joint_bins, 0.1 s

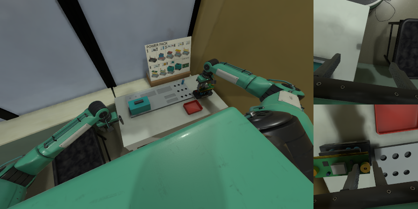R joints 25 69 -36 83 71 -79 8, 516 -602 856, 0 -1 -100, 2 100 -1, 29. L joints 43 34 -68 110 52 -96 67, 473 122 845, 0 0 -100, 0 100 0, 110. Torso joints 717. Base. Camera 119 -31 1495, 50 -23 -83, -41 -91 0

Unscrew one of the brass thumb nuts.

125 127 132 128 127 127 171 68 128 128 128 128 128 128 128 255 128 128 128 128
